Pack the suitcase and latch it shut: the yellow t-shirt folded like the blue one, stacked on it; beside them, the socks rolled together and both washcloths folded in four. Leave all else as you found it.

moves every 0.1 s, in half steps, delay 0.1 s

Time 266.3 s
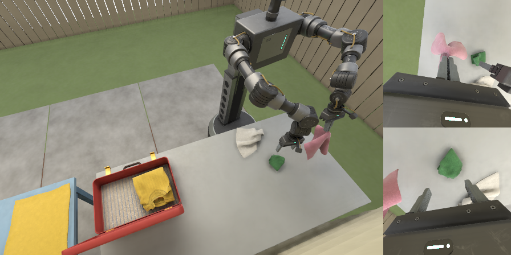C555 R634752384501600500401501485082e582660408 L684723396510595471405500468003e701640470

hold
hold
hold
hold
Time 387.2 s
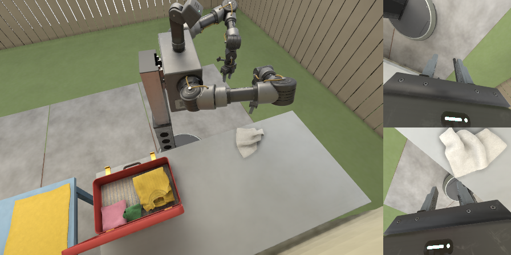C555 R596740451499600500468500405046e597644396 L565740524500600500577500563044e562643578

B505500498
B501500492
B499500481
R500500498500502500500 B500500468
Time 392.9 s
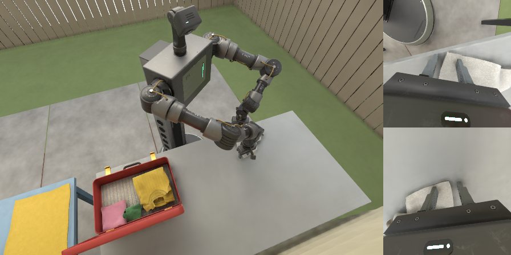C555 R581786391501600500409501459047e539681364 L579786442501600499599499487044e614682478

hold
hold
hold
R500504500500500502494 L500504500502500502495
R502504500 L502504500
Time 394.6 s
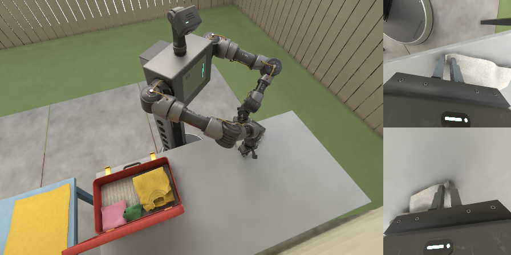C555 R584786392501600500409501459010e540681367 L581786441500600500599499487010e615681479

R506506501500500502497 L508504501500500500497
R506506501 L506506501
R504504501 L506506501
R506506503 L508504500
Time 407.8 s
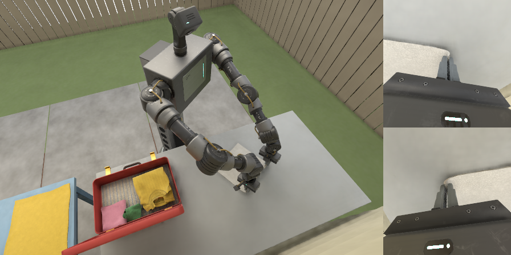C555 R576778333512599488428517568005e518673333 L614779373513598488571483432002e576685432

R492476511498502500500 L490476510
R487472514 L487470514
R485472517 L483470515
R482472519 L480472519498500500500
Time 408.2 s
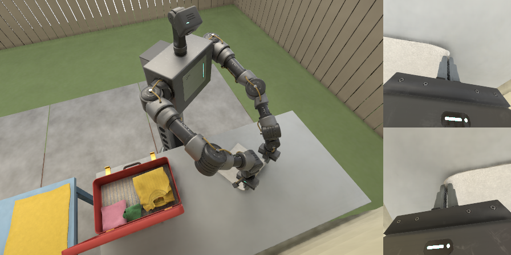C555 R574774335513598487429518568005e517671331 L612774375514598488571482432002e583679435

R480472521 L478472520
R476474522500500498500 L478474522
R475476524498500498500 L476476522498500500500
R473482523 L475482526
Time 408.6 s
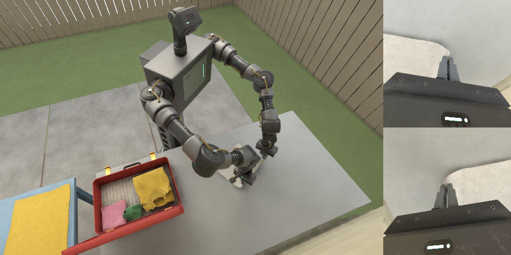C555 R569768340514598487429519568005e513666327 L607768380514598487571481433002e594671443

R475486526498500500500 L473484525498500498500
R473488525498500498500 L475490526498500498500
R473490525498500498500 L473490525496500497500
R473492525496500497500 L473492525496500497500
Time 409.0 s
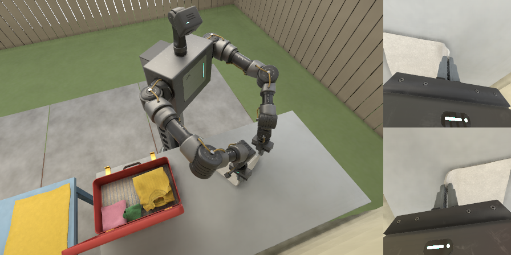C555 R564765345515598485429521568005e511664326 L601766385515598486571479433002e599669448

R472494527496500497500e498492498 L472492527497500495500
R472494527496500497500e500494500 L472496527497500495500
R472496527497500495500e500494500 L472498527497500495500
R472500527495500495500e502502500 L473500525495500495500
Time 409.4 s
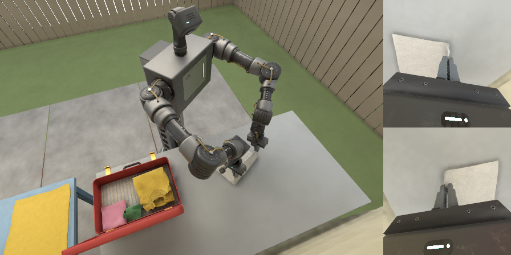C555 R558764351517597483430524567005e511663325 L596764390518597483570475433002e602668452

R473502525493500493500e504506503 L473502525493500495500
R473506525493500493500e507508505 L473506525493500493500
R473508525493500493500e509512508 L473510525493500493500
R475510526493500493500 L475508524493500493500
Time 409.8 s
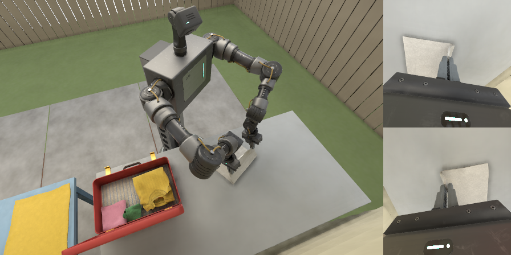C555 R553765355522595479431530566005e512664326 L591765395522595480569470434002e604669454

R473512525493500493500 L475510524491500492500
R473514523493500495500 L475512526493500493500
R475512524493500493500 L475514526493500493500
R477514524493500493500 L475514524493500493500
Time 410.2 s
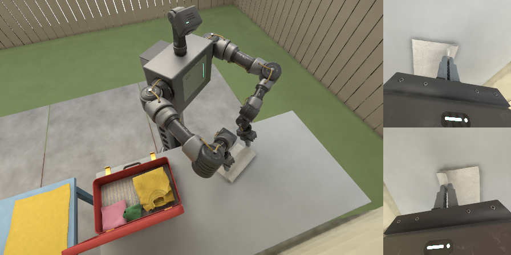C555 R548768360527593474433537564005e515669329 L585768400527593474567463436002e604672455

R475518524493500495500 L476518522493500493500
R478520522493500495500 L476520522493500493500
R476522522493500495500 L476522522495500493500
R478524522493500493500e533530539 L478524520495500493500
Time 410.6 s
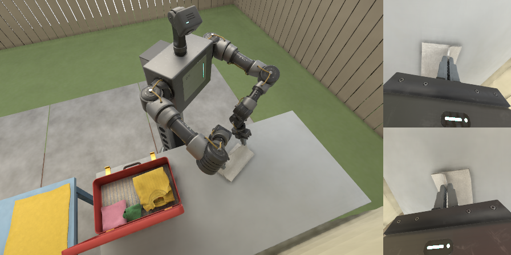C555 R543771365530591470435542563005e519673333 L581771404531590471566457438002e603675455

R480524521493500495500e540524546 L480526519495500493500
R482526519493500495500e545518551 L482528519493500493500
R483528515495500495500e536520549 L483528517493500495500
R488530510495500495500 L488528512495500495500
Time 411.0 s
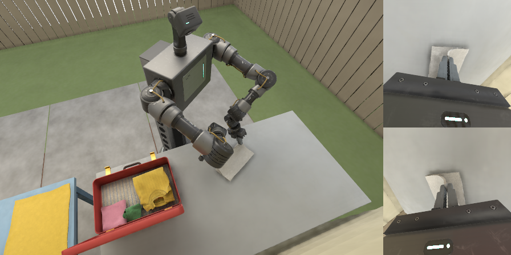C555 R539776369534588467436548561005e526678342 L577776408535588467564452440002e601681453

R495528503 L495526503
R500522498 L500522498498500498500
R501516496 L503516496
R502508498 L502508498
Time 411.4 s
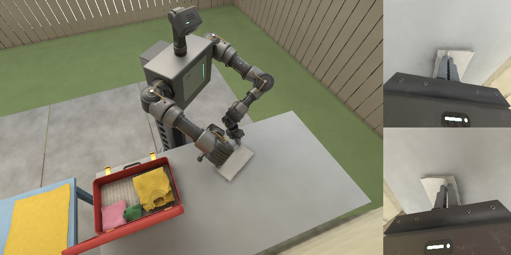C555 R538781369536587465437550560005e528683347 L576781409537586466563450441002e599686454

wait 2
L500500500
hold
R500500500500500500503 L500500500500500500510
R498502502502500500500 L498500500502500502505
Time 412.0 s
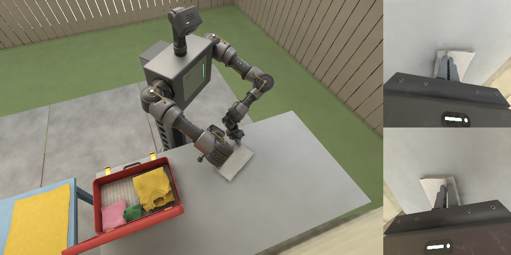C555 R539782369536587465437550560005e528684346 L576782409537586466563450441002e600687454

R497502504504500503511 L498502502503500505514e502492498
R495502503505500505500 L495502505505500505500
R490502508509498508503 L490502510509502508512
R483502517514500513500 L481502517512502512500
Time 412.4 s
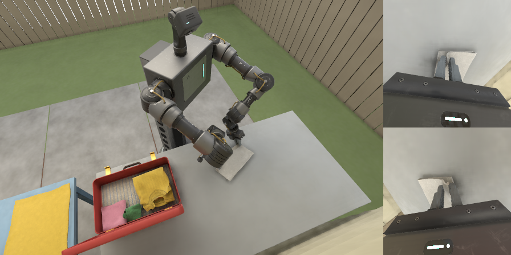C555 R538782370534588468436547561019e526683343 L576782409534588468564453439019e600686454

R478502522517500515500e468496464 L478502520515500517500
R478500522517500517500e464504465 L478500522517498519500
R481498517515498515505e463504467 L483498517515500517505
R490494510512496512500e475494473 L488494508512500512500
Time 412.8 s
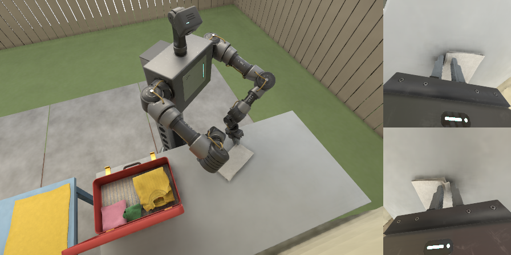C555 R534783373525594476432535565019e521683338 L572783413525594476568466435019e601685455

R495488503510494512503 L497486504510500510503
R500478500508494512500 L500478502508500510500
R502472500506494509500 L502472502509500508500
R502470500505494507500 L502472502507500507500
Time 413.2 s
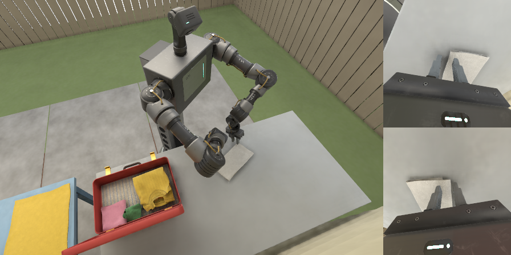C555 R533780374517597485427523564027e517678333 L571780414516597484571477433027e603681456

R502474498505496507503 L502474500505500505503
R502478498 L502480500505500505500
R502486498504498503500 L500486498
hold
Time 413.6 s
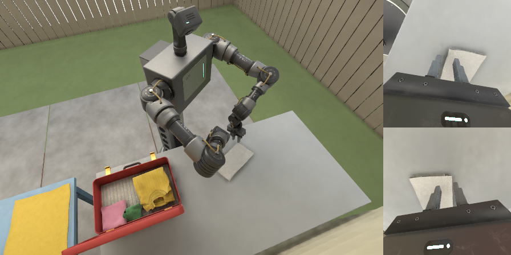C555 R533775374514598488425518563030e516674331 L571775414513598488571482432030e604677456

hold
hold
hold
R504496501500496502500 L503496505
R508490501500490502504 L507490507
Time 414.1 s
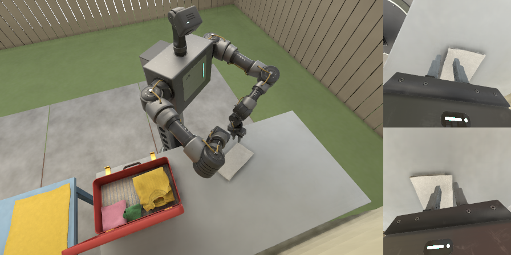C555 R533774374513598489424517563030e516674330 L571774414513598488571483432030e604677456

R514484501499482504500 L512484510502500502500
R518480501499478504507 L515480515
R522476502501472506500 L521474520504500503500
R524474504501468506503 L524472525504500503500
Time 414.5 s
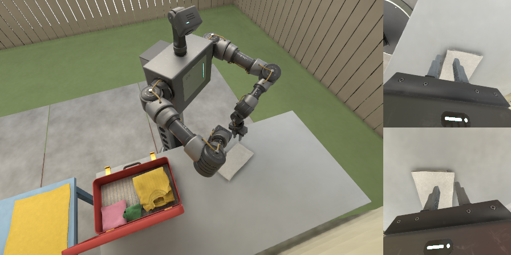C555 R536772374512599490417516554037e516671330 L573772416512599489572484432030e606675458

R526474503501466506500 L525470527504500503500e525468531
R526476503501464506504 L523470529501500504500e522466533
R526478503500464508500 L523470531503500505500e522470535
R526482505500466508503 L525470531e520476536
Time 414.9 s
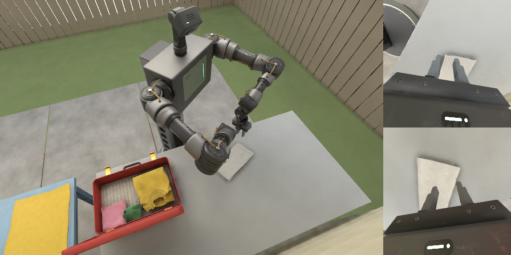C555 R542766375509599493405511530044e518664331 L578765422509599491572487432030e612667466

R526486505501466506500 L524472533504500503500e521474539
R526488505501466506503 L524470533504500503500
R525492507501466506500 L524472533504500503500
R525496507501466506500e517486515 L524472533504500503500
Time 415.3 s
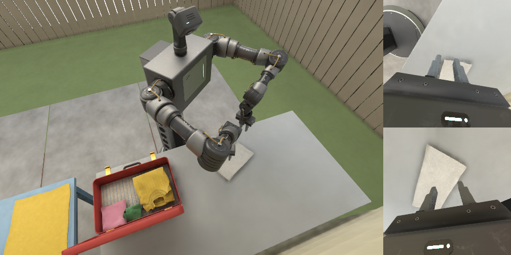C555 R546764376506600495401506509050e520662333 L583760428507599493572490431030e615663472

R525498507501466504500e515488515 L524472537503498505500
R526500505500466502503e516490513 L525472539
R525500507500466502500 L527472542502496502500
R525502507502466502500 L524474543504496503500
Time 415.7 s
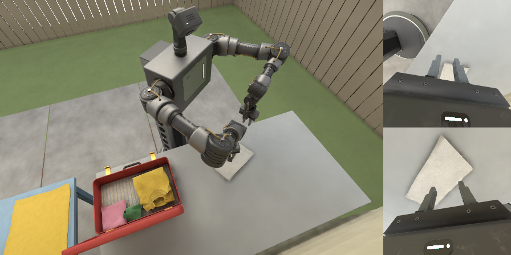C555 R551763377504600497401503485053e523660336 L588754435505600494573492432030e618658481

R525502507502466502500 L524472545504496503500
R525504507502464502503 L524472547504496503500
R527504507500464502500 L524472547504496503500
R527504507500466500500 L525474549503496505500
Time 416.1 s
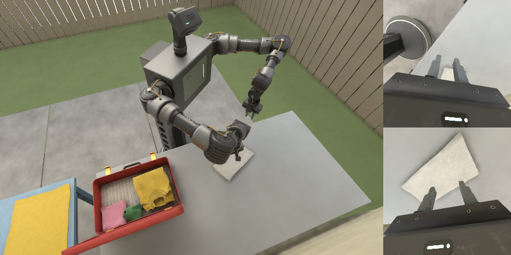C555 R557764378502600498409501459056e527659340 L593748445503600497575495434030e621653495

R527506509502466500500 L525474551e503474560
R525508509502466502503 L525474553504498503500
R523510506500468502500 L521476551504498503500
R519510506500474502500 L518480544504496503500
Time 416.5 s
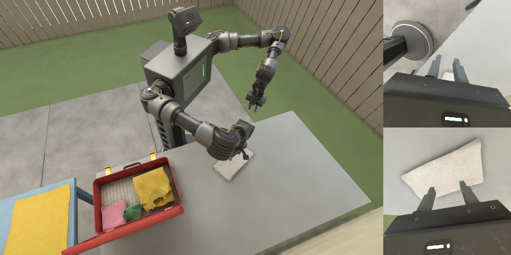C555 R563765380501600499422501438059e530659344 L598742456501600499576498435030e622648508

R515508505500480500500 L516484535
R511506504502486500500 L510488524
R504504501500492500500 L504494513
hold
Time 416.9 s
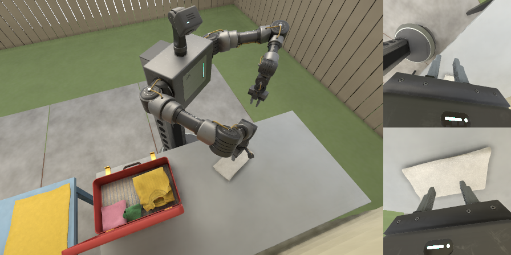C555 R566767381500600500430500428059e531660346 L601739462500600500577500437030e621647514

R500500500
hold
hold
R500506502
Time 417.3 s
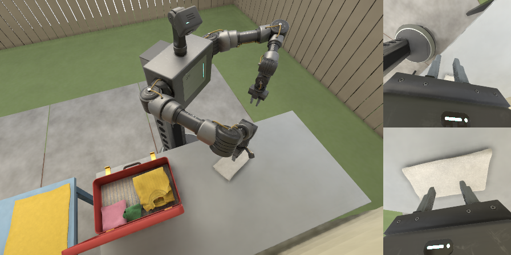C555 R566767381501600499431500428059e532660346 L601739463500600500577500437030e621647514

R498514502
R498524502
R498530502502502500500
R495538503
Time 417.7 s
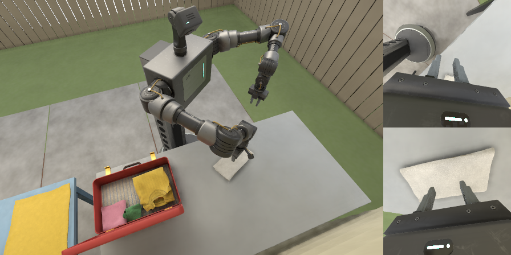C555 R565771381500600500431500428059e532664346 L601739463500600500577500437030e621647514

R495542503500502500500
R497540504500502500500
R497536504e496540501
R498528502500502500500e494534499
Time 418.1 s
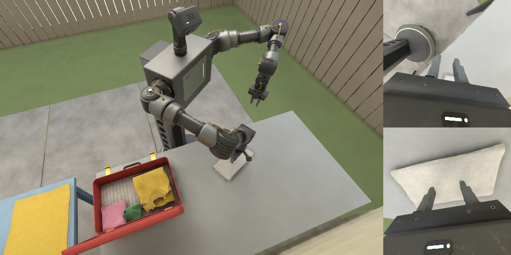C555 R565779382500600500430500429059e532671347 L601739463500600500577500437030e621647514

R498520500e498524502
hold
hold
hold
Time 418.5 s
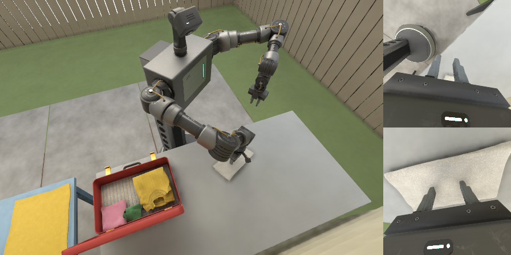C555 R565782382500600500429500429059e531674348 L601739463500600500577500437030e621647514

R498500500
hold
R498506500
R500514500
R500520500
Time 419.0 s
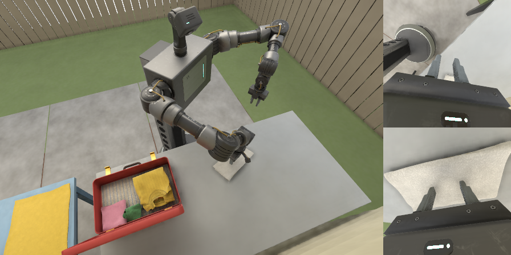C555 R564782382500600500429500429059e531675348 L601739463500600500577500437030e621647514

R498520500
R498516500
R498512500
R498508500
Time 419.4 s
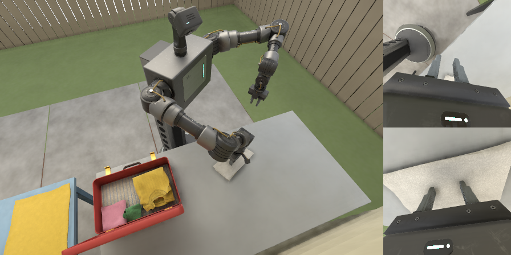C555 R564785382500600500429500429059e531677348 L601739463500600500577500437030e621647514

R498506500
hold
hold
hold
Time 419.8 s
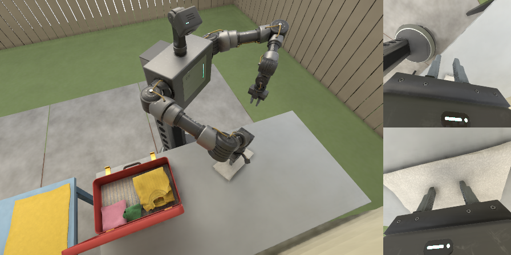C555 R564785382500600500429500429059e531677348 L601739463500600500577500437030e621647514

R498506500
R498504500502500500495
R498506500
hold
hold
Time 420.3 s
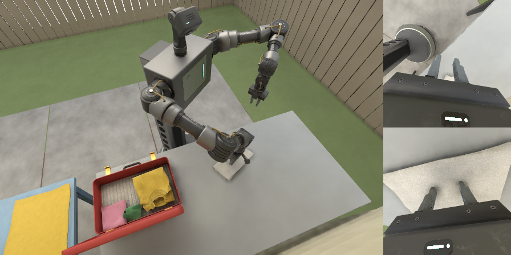C555 R564785382500600501429501429054e531677348 L601739463500600500577500437030e621647514

R498504500500500500495
hold
R498506500500500500497
hold
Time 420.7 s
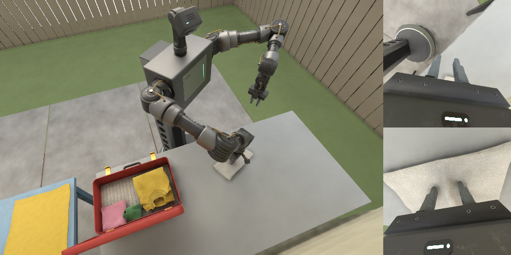C555 R564785382500600500429501429047e531677348 L601739463500600500577500437030e621647514

R498506500500500500497
hold
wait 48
R500506500500500502494
hold
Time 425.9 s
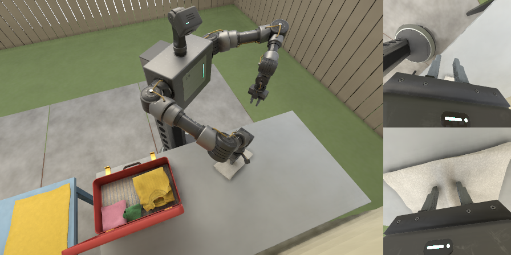C555 R564785382500600500429500429044e531677348 L601739463500600500577500437030e621647514

hold
hold
hold
hold
R498506500500500500494
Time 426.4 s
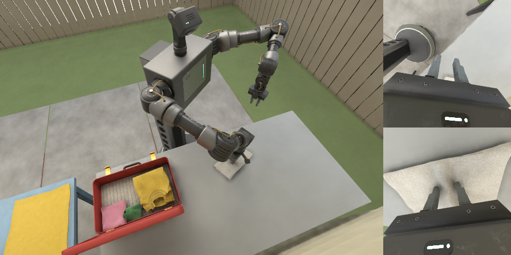C555 R564785382500600500429500429038e531677348 L601739463500600500577500437030e621647514

hold
hold
hold
R498506500500500500495
hold
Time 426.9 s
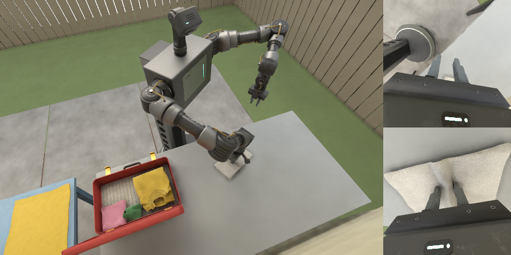C555 R564785382500600500429500429032e531677348 L601739463500600500577500437030e621647514

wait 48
R498506500502500500494
hold
hold
hold
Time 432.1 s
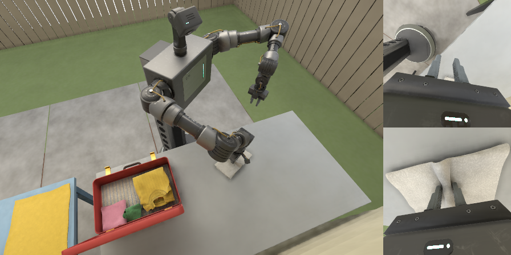C555 R564785382500600500429500429022e531677348 L601739463500600500577500437030e621647514

R498506500500500500494
hold
hold
hold
R498506500500500500493
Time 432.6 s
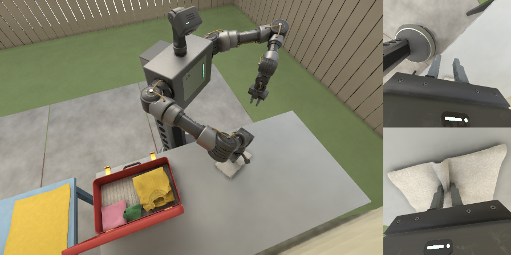C555 R564785382500600500429500429017e531677348 L601739463500600500577500437030e621647514

hold
hold
hold
R498506498500500502494
hold
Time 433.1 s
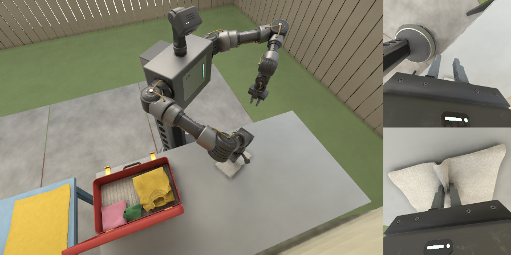C555 R564785382500600500429500429014e531677348 L601739463500600500577500437030e621647514

hold
R498506498
R498506498500502500494
hold
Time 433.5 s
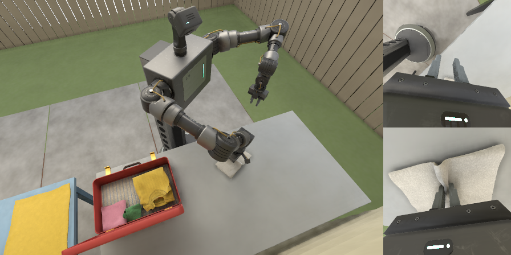C555 R564785382500600500429500429011e531677348 L601739463500600500577500437030e621647514

hold
hold
hold
hold
hold
R498506498
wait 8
R498498498
R498492498
R498480498
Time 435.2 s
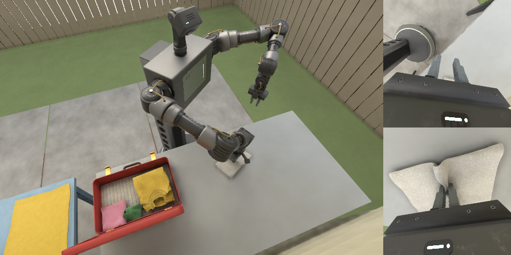C555 R564784382500600500429500430008e531676348 L601739463500600500577500437030e621647514

R500470498
R502460500
R500454502502498500500
R500452500
